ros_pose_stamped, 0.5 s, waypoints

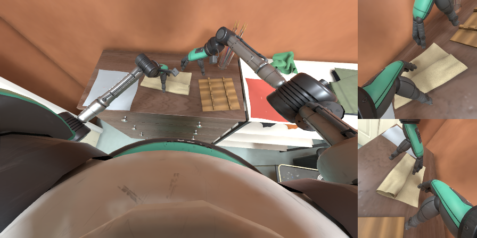R 564 8 222, 1 0 -100, 18 98 1, 96, tips 15 -12 123, 21 106 124, 4 106 125, -13 107 122, -28 104 102. L 484 151 198, -5 -1 -100, -100 9 5, 96, tips 25 4 126, 21 -107 124, 4 -109 125, -13 -114 119, -30 -108 100. Base. Head 9 66. Camera 72 9 719, 38 6 -92, 15 -99 0
right_pose: {position: {x: 0.5640, y: 0.0084, z: 0.2216}, orientation: {x: 0.090, y: 0.996, z: 0.002, w: 0.005}}
right_gripper: {position: 0.0960}
right_thumb: {thumb_x: 0.0148, thumb_y: -0.0118, thumb_z: 0.1231}
right_index: {index_x: 0.0211, index_y: 0.1058, index_z: 0.1242}
right_middle: {middle_x: 0.0037, middle_y: 0.1064, middle_z: 0.1254}
right_ring: {ring_x: -0.0128, ring_y: 0.1068, ring_z: 0.1215}
right_little: {little_x: -0.0278, little_y: 0.1045, little_z: 0.1020}
left_pose: {position: {x: 0.4839, y: 0.1509, z: 0.1984}, orientation: {x: 0.675, y: -0.737, z: -0.013, w: 0.020}}
left_gripper: {position: 0.0960}
left_thumb: {thumb_x: 0.0249, thumb_y: 0.0041, thumb_z: 0.1255}
left_index: {index_x: 0.0212, index_y: -0.1072, index_z: 0.1237}
left_middle: {middle_x: 0.0044, middle_y: -0.1092, middle_z: 0.1248}
left_ring: {ring_x: -0.0133, ring_y: -0.1143, ring_z: 0.1192}
left_little: {little_x: -0.0298, little_y: -0.1080, little_z: 0.0996}
base: {forward: 0.0000, left: 0.0000, turn_left: 0.000}
head: {pan: 0.150, tilt: 1.148}

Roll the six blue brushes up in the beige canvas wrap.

right_pose: {position: {x: 0.5637, y: 0.0051, z: 0.2211}, orientation: {x: 0.090, y: 0.996, z: 0.002, w: 0.005}}
right_thumb: {thumb_x: 0.0148, thumb_y: -0.0118, thumb_z: 0.1233}
right_index: {index_x: 0.0210, index_y: 0.1058, index_z: 0.1243}
right_middle: {middle_x: 0.0038, middle_y: 0.1057, middle_z: 0.1253}
right_ring: {ring_x: -0.0127, ring_y: 0.1064, ring_z: 0.1215}
right_little: {little_x: -0.0277, little_y: 0.1042, little_z: 0.1031}
left_pose: {position: {x: 0.4837, y: 0.1471, z: 0.1985}, orientation: {x: 0.676, y: -0.737, z: -0.013, w: 0.020}}
left_thumb: {thumb_x: 0.0155, thumb_y: 0.0119, thumb_z: 0.1229}
left_index: {index_x: 0.0211, index_y: -0.1061, index_z: 0.1243}
left_middle: {middle_x: 0.0044, middle_y: -0.1062, middle_z: 0.1257}
left_ring: {ring_x: -0.0126, ring_y: -0.1073, ring_z: 0.1216}
left_little: {little_x: -0.0282, little_y: -0.1044, little_z: 0.1017}
base: {forward: 0.0000, left: 0.0022, turn_left: 0.000}
head: {pan: 0.147, tilt: 1.147}
